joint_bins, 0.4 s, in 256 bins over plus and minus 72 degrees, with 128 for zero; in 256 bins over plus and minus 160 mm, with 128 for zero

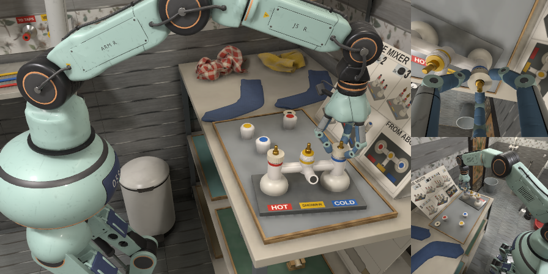R joints 8 51 51 2 71 -5, 646 -90 134, -1 1 -100, 100 -6 -1, 33, tips 0 -24 146, 22 12 145, -21 13 145. Torso joints 280. Base. Camera 366 -806 645, -4 84 -54, 100 1 -6

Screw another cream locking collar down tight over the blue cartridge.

128 129 127 128 128 212 34 128 128 128 128 128 128 128 128 128 128 128 128 128
